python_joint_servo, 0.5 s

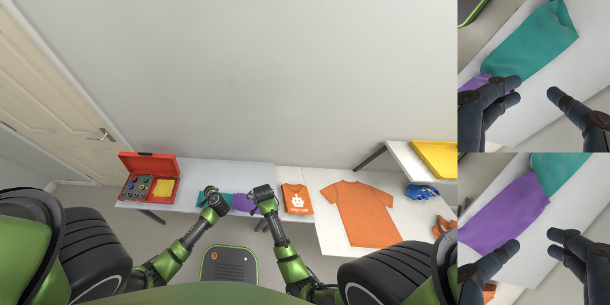R joints -20 -13 109 -13 -101 -32, 412 -105 175, 39 30 -87, 50 72 48, 32, tips 0 -25 146, 12 24 146, -12 24 146. L joints -35 -16 106 -52 -73 -89, 419 117 172, 29 1 -96, 69 69 22, 31, tips 0 24 145, 12 -23 147, -12 -23 147. Torso joints 839. Base. Camera 105 6 1036, 59 5 -81, 8 -100 0
right.servo_j([-0.346, -0.230, 1.897, -0.223, -1.762, -0.566])
right.gripper.move(0.032)
right.move_thumb(0.000, -0.025, 0.146)
right.move_index(0.012, 0.024, 0.146)
right.move_middle(-0.012, 0.024, 0.146)
left.servo_j([-0.604, -0.287, 1.850, -0.904, -1.265, -1.545])
left.gripper.move(0.031)
left.move_thumb(0.000, 0.024, 0.145)
left.move_index(0.012, -0.023, 0.147)
left.move_middle(-0.012, -0.023, 0.147)
torso.move(0.839)
base.move(0.000, 0.000, 0.000)

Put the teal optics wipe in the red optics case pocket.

right.servo_j([-0.303, -0.199, 1.856, -0.260, -1.744, -0.767])
right.gripper.move(0.055)
right.move_thumb(0.000, -0.037, 0.145)
right.move_index(0.012, 0.035, 0.146)
right.move_middle(-0.012, 0.036, 0.146)
left.servo_j([-0.556, -0.171, 1.700, -0.841, -1.419, -1.428])
left.gripper.move(0.055)
left.move_thumb(0.000, 0.037, 0.145)
left.move_index(0.012, -0.036, 0.147)
left.move_middle(-0.012, -0.036, 0.147)
